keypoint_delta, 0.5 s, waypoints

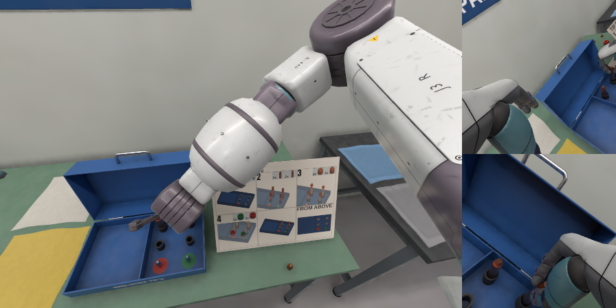R -158 536 310, -1 100 4, -27 -4 96, 7, tips 22 44 153, 30 68 154, 6 74 155. L -553 292 196, -1 100 1, -28 1 -96, 119, tips 22 14 152, 30 -130 154, 6 -130 154. Base. Head -10 42. Camera 649, 0 67 74, 100 0 0

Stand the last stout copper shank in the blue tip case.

R500510500498500507502500494t500518494i499493497m500488494 L500500500 B500500500
